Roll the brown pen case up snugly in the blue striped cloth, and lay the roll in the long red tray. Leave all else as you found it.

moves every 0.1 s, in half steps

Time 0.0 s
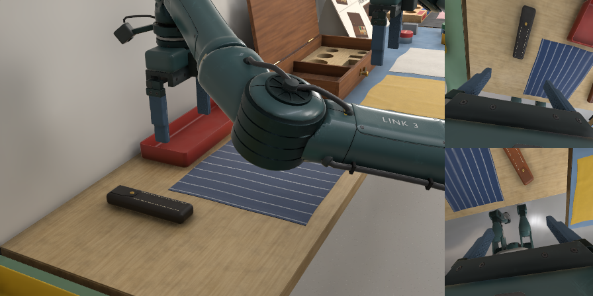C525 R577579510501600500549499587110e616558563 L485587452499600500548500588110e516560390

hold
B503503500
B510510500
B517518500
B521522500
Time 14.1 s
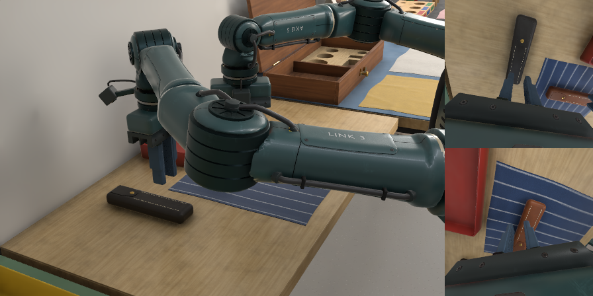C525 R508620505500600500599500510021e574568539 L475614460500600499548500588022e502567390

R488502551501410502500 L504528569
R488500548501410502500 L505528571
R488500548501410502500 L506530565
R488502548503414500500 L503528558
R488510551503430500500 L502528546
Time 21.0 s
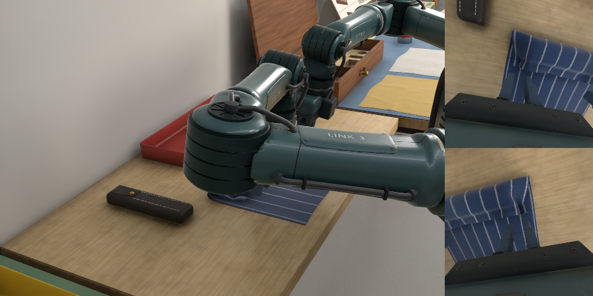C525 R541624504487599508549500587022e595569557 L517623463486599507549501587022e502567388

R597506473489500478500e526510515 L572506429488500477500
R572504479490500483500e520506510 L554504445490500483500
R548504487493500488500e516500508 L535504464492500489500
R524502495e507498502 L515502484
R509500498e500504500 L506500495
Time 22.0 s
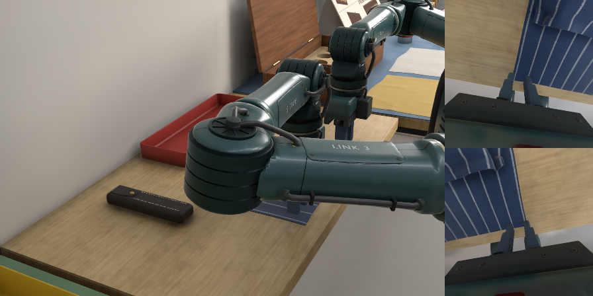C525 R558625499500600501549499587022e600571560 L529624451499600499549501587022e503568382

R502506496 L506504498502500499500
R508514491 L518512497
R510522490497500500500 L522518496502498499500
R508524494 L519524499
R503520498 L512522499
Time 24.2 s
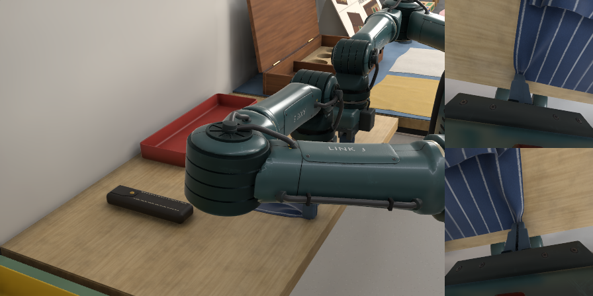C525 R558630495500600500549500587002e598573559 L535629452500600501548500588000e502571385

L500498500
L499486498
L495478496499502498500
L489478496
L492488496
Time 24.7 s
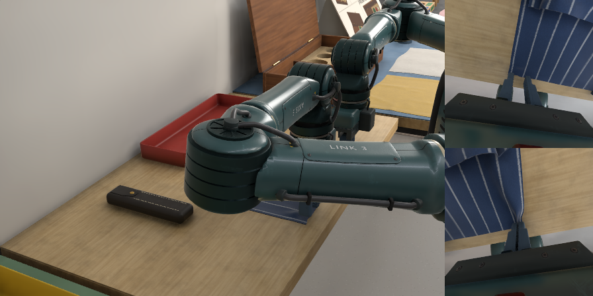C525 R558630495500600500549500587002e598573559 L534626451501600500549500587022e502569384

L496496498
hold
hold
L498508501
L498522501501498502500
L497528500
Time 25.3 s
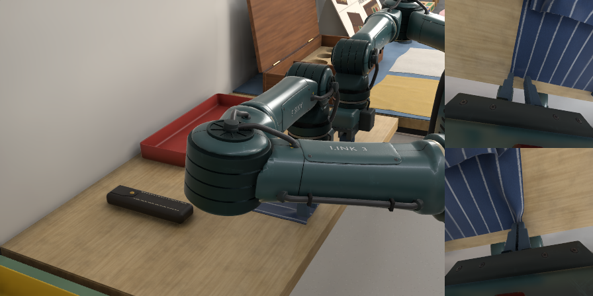C525 R558630495500600500549500587002e598573559 L533627451500600500549500587022e502570383

L499520498
L498512501
L500510500
L500512500
hold
hold
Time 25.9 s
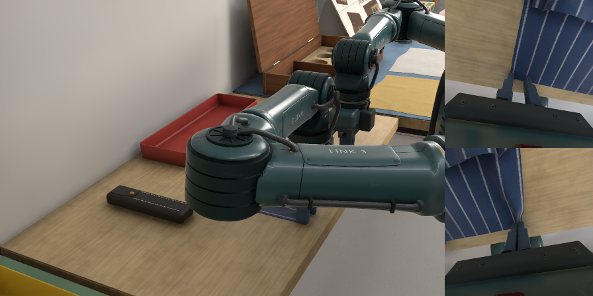C525 R558630495500600500549500587002e598573559 L533629451499600500548500588022e502571383

L502512503499500498493
L503512508
L506512511
L506512508500500497494
L505512506
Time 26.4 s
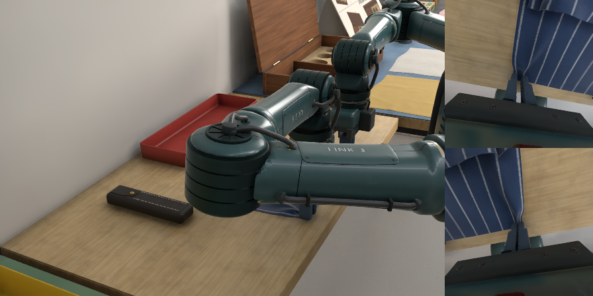C525 R558630495500600500549500587002e598573559 L534629453500600500548500588009e502571385

L502512503499500498497
hold
L501512502500502500497
hold
hold
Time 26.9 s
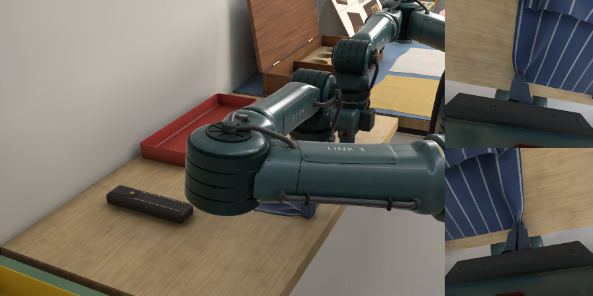C525 R558630495500600500549500587002e598573559 L534629453499600500548500587000e502571386

L500498497499500498522
L498486497498500497500
L492474499
L483470500
L478476501
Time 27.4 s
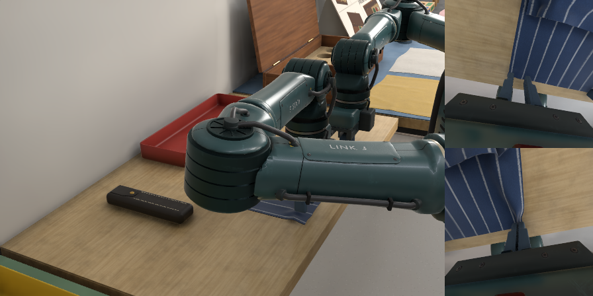C525 R558630495500600500549500587002e598573559 L532624453500600500548500587022e502570385

L475484503
L484492502
L493496500
hold
hold
L500504500500500500516
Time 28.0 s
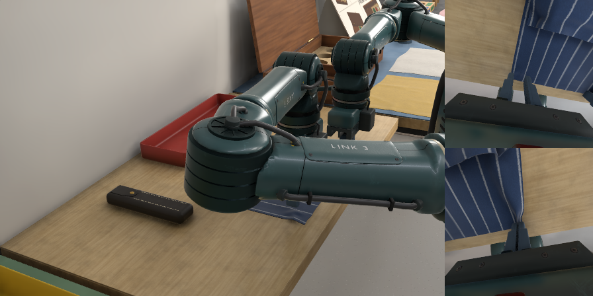C525 R558630495500600500549500587002e598573559 L529622453501600500548500587022e502569383

L512514499
L523526498
L523532498
L516530498
L509522498502500499500
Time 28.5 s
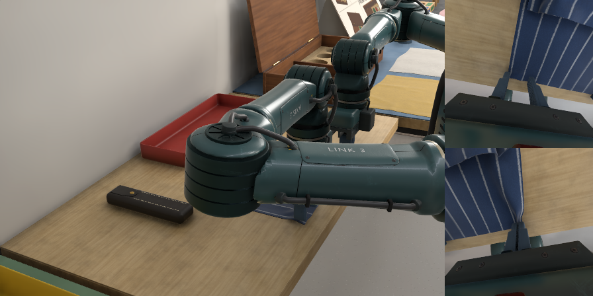C525 R558630495500600500549500587002e598573559 L533628452500600499548500587038e502572385

L503512500
L500508500
hold
hold
L505508506500500500493
L508508514
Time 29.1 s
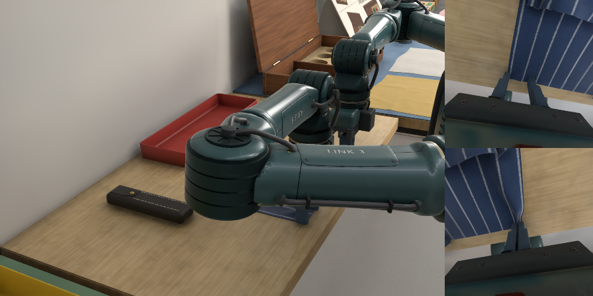C525 R558630495500600500549500587002e598573559 L534629453500600500548500588038e502572385

L509508516
L508508514500500497493
L506508511
L503508508499500498493
hold
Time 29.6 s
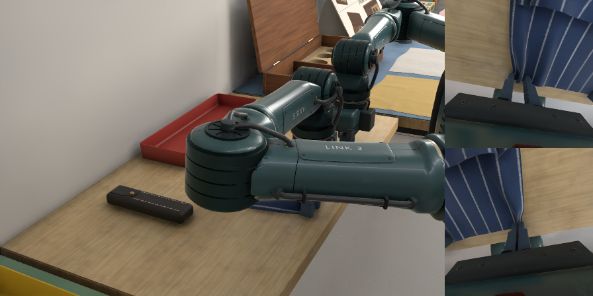C525 R558630495500600500549500587002e598573559 L536629456500600500548500588018e502572389

L501508502500500500493
hold
L500508500499502498496
hold
L500508500499500498497
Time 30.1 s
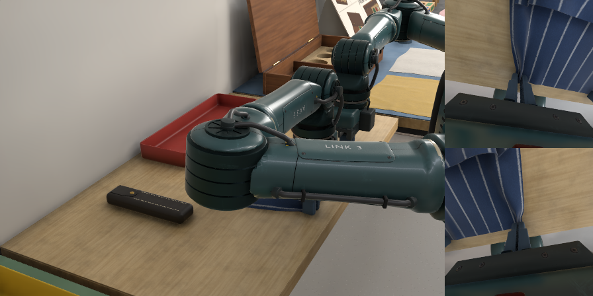C525 R558630495500600500549500587002e598573559 L536629456500600500549500587007e502572390

hold
L500508500500500500497
hold
hold
R497488502 L496488501
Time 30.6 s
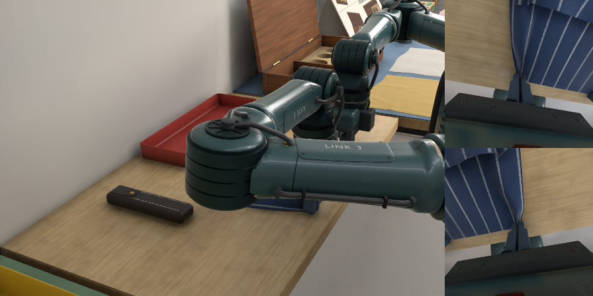C525 R558630495500600500549500587002e598573559 L536629456500600500549500587003e502572390

R492464506 L489464506499500498500
R481438511 L478438511
R472424516500500497500 L470424517498500497500
R459424523499500496500 L459424523
R451432528496500495500 L450432527496500495500e505468514
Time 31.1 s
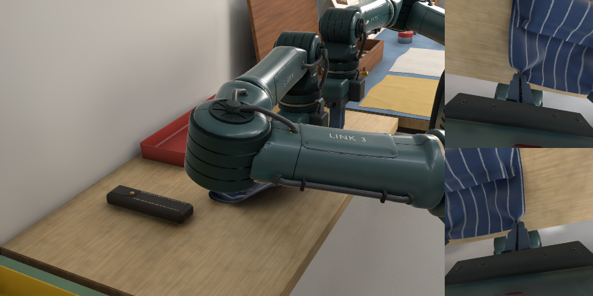C525 R552614499502600499549500587002e597567558 L529614459502600499549500587003e503566390

R442444533496500495500 L442444533495500494500e504474519
R435456536497500492500 L434456539497500492500
R427470539496500491500 L428472541497500492500
R424484541496500491500 L427486542496500491500
R425502543496500491500 L425502543494500492500
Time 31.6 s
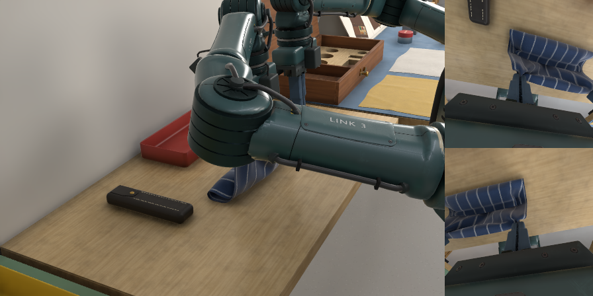C525 R535604508510599494549500587002e590564553 L512603469510599495549499587003e504562398

R427518542496500491500e457506469 L427518542494500492500
R430536540496500491500 L433536540494500492500
R435548536496500491500 L437552536493500490500
R444562532496500491500 L445562530493500490500
R453568527496500491500 L455568526494500489500
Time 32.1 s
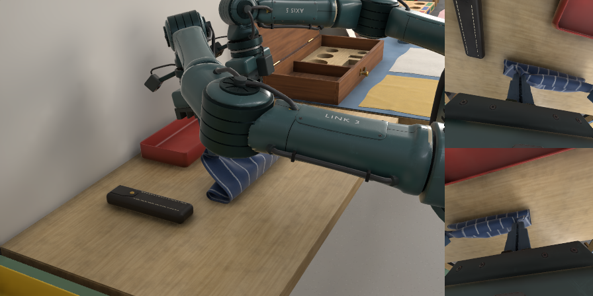C525 R518613518520597489549500587002e579568544 L495612478520597489549500587002e506568414

R465560521497500492500 L465560521
R475544513 L476544515499500498500
R488524507 L486524508
R495510504
hold
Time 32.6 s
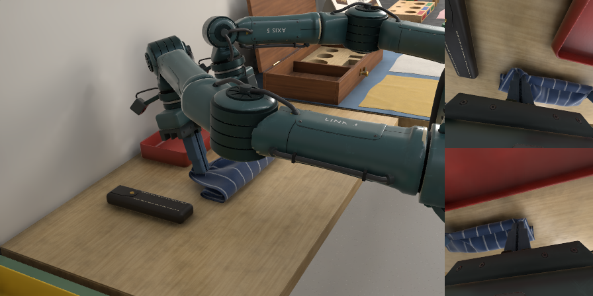C525 R512622521523597487548500587002e574573539 L489622482523596487549500587002e508573421

hold
hold
hold
R497488500500500500540 L498492501500498500528
R493478500500504500540 L494480502
R494468495503518500540 L491466492
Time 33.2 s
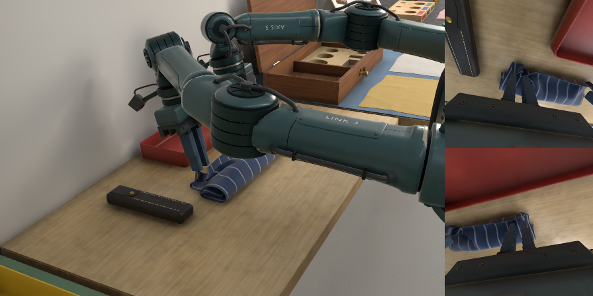C525 R511620521523597487551500586016e573572539 L488619482523597488548500588017e508572421

R497470482506534501540 L488456474501500504500
R499480466510558503540 L484458435503500508500
R499494451512576503540 L482466401504500509500
R500500446514586505539 L479470381507500510500e474480360
R501502444514586505500 L480468378508500511500
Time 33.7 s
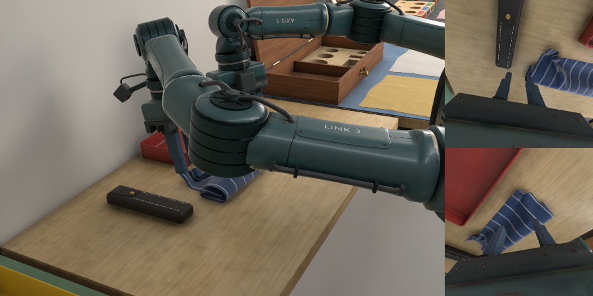C525 R511616511511599488591495542061e575569541 L484609460515599492548500588030e503567400

R502502446515588504500 L480470385506500511500
R502502446514588502500e501478494 L482474399504500509500
R502502449512586503500 L487482422503500508500
R502502452512582503500 L492486446
R500502460511568502500 L495492474501500502500
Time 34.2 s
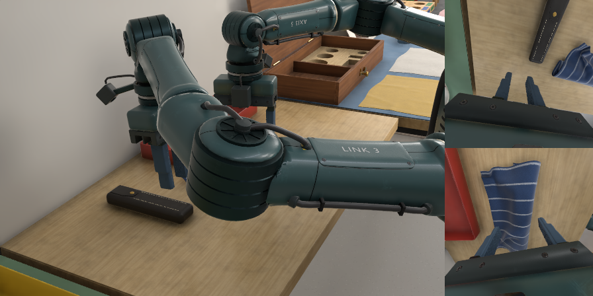C525 R511617497501600497594498467078e575564539 L481604439508600495548500588030e504565375

R501502472508550501500
R502500486504528502500
R501500494
hold
L500502500
hold
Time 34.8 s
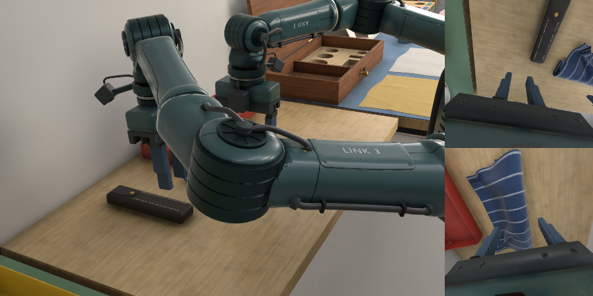C525 R512617495500600500587500451078e574563537 L481604439508600496548500588030e504565374

hold
R496514501500504500500
R493528500500508500500
R494536499
R497538500
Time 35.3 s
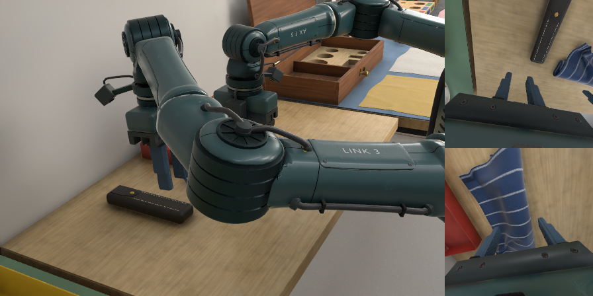C525 R510623495500600500586500448078e573565536 L481604439508600496548500588030e504566374

R500536500
R500530500
R500518500
hold
hold
hold
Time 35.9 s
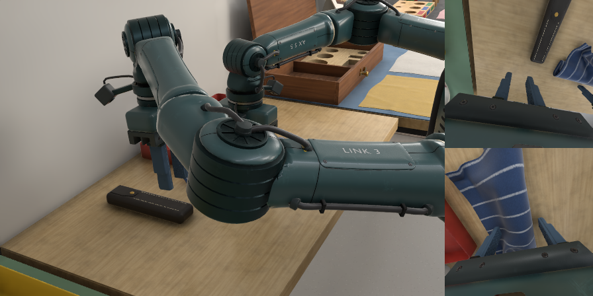C525 R510628494500600500586500448078e572568537 L481604439508600496548500588030e504566374

R500498500500500500464
hold
hold
hold
hold
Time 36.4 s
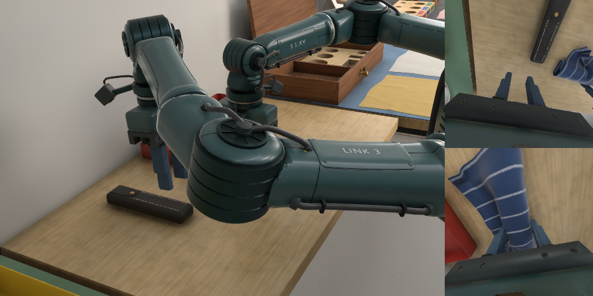C525 R510628494500600500586500448048e572568537 L481604439508600496548500588030e504566374

hold
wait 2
R500490500500502500490
R500472500
R500448503
R500432510
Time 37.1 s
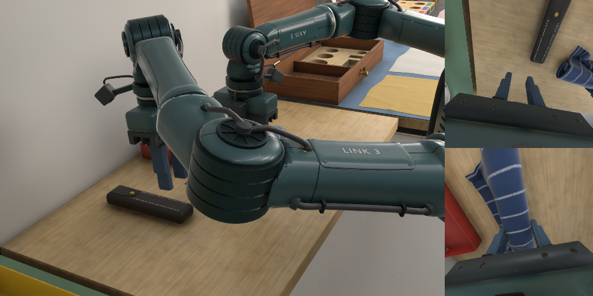C525 R510620495500600500585500448048e573565536 L481604439508600496548500588030e504566374

R501434529502498499500
R505456561
R507480587500498500500
R508500601500498500500
R508508598500496500500
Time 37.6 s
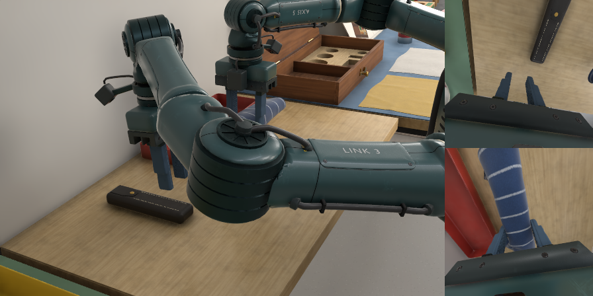C525 R512613514500600500586500449048e579562543 L481604439508600496548500588030e504566374

R508510591
R507508577
R506506558
R502502536502498499500
hold
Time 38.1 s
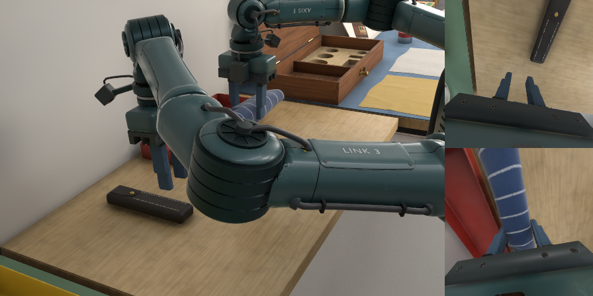C525 R513615530501600500587499451048e585564549 L481604439508600496548500588030e504566374

hold
R499500498501500502500
R500500500
hold
hold
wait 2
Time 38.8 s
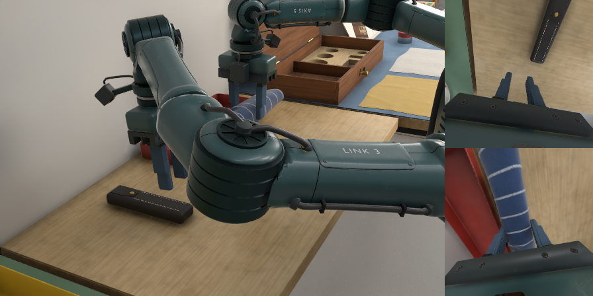C525 R513615530500600501587500451048e585564549 L481604439508600496548500588030e504566374

R482508509
R463516520498500501500
R450518527
R445514530
R444508529
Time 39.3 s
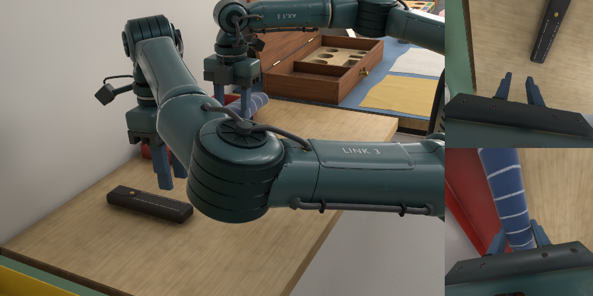C525 R504618535500600499587499451048e578567543 L481604439508600496548500588030e504565374

R447508529502500503500
R453508527505500506500
R456510525506502508500
R463518520508502514500
R470526517509500518500
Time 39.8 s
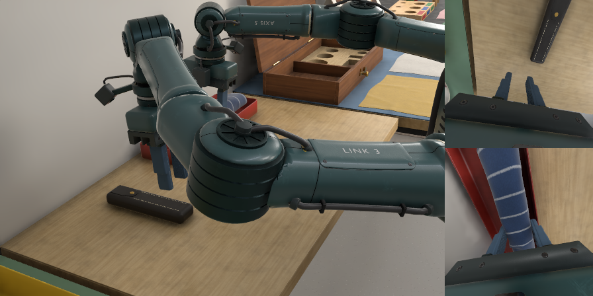C525 R492621541494600503587506450048e570570534 L481604439508600496548500588030e504566374

R480528513509500518500
R486526508509500516500
R492516503
hold
hold
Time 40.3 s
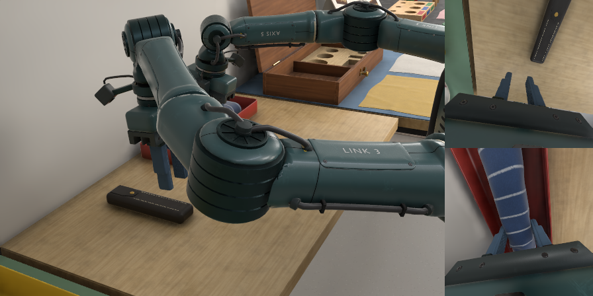C525 R489626543484598509585518451048e573572538 L481604439508600496548500588030e504565374

R499500498
hold
hold
hold
R500500500501500502515
R500500500501500502512
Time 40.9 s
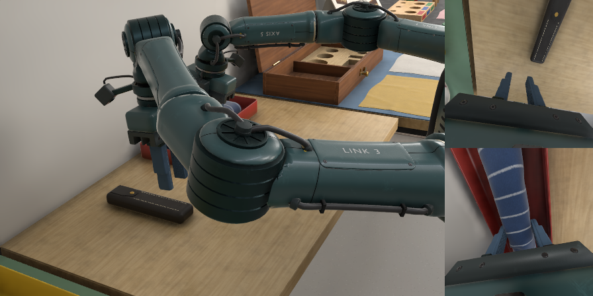C525 R489626543484598509585519452054e573572538 L481604439508600496548500588030e504566374

hold
hold
R502492499
R506472498
R511450494
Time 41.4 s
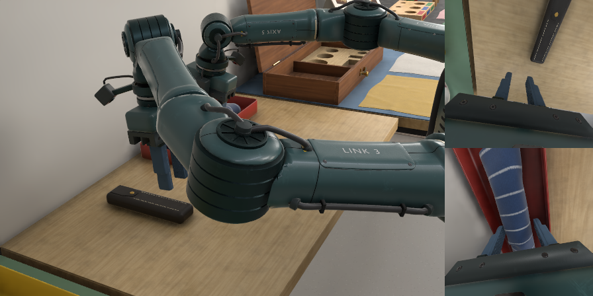C525 R489624543483598509585519452060e573571538 L481604439508600496548500588030e504566374

R520430490e520458513
R533422483e527450520
R548426474
R555438470499500498500
R548454474
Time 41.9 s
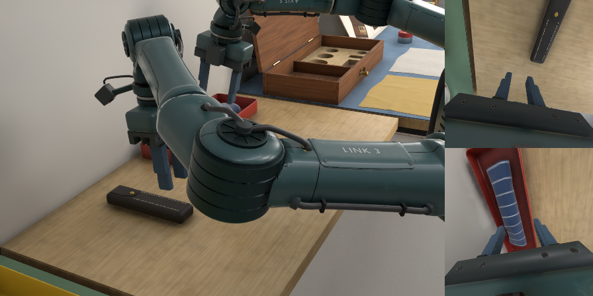C525 R498606538483598509585520452060e581559545 L481604439508600496548500588030e504565374

R531470482
R514488492
hold
hold
hold
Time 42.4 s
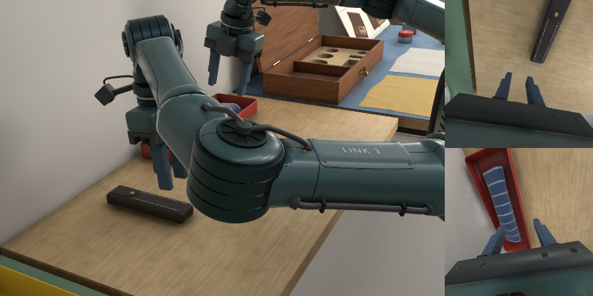C525 R503602536483598509585519451060e584557546 L481604439508600496548500588030e504565374

hold
hold
hold
hold
hold
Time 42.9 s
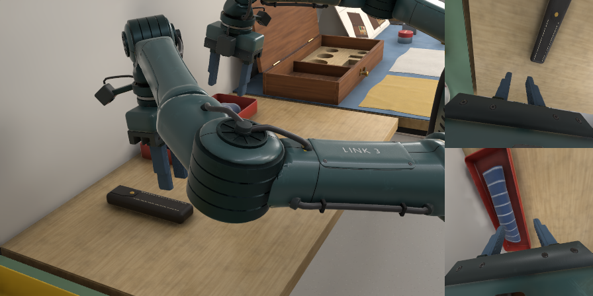C525 R503602536484598509585519451060e584557546 L481604439508600496548500588030e504565374

done
